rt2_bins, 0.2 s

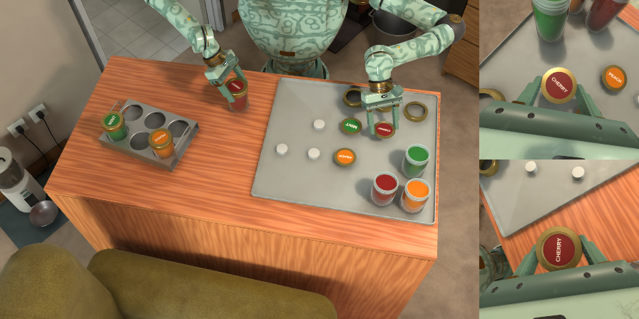R 496 -102 101, 14 48 -86, 96 -28 0, 74. L 536 370 55, 52 24 -82, 41 -91 -1, 65. Base. Camera 1493 250 1297, -51 -20 -84, -23 97 -9

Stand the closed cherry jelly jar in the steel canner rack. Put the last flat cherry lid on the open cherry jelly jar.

0 128 128 136 128 128 128 106 158 125 151 128 128 137 118 128 128 128
